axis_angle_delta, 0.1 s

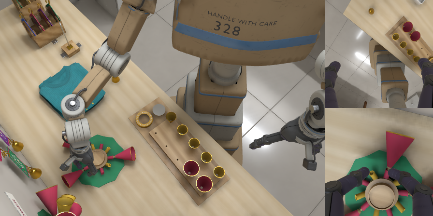R 420 -483 72, 27 -7 -96, -50 -87 -7, 31, tips 0 -24 146, 0 23 147. L 400 91 426, 0 0 -100, 0 -100 0, 126, tips 0 75 146, 0 -74 147. Base. Camera 658 -201 1130, -43 -2 -90, -9 100 2

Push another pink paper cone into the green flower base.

right position: 0.3 5.5 -0.1; rotation: 0.30 -0.46 0.84 17.9; gripper: 3.1; thumb: 0.0 0.0 0.0; index: 0.0 0.0 0.0
left position: 0.0 0.0 0.0; rotation: -0.55 -0.84 0.01 0.1
base: 0.0 0.0 0.0
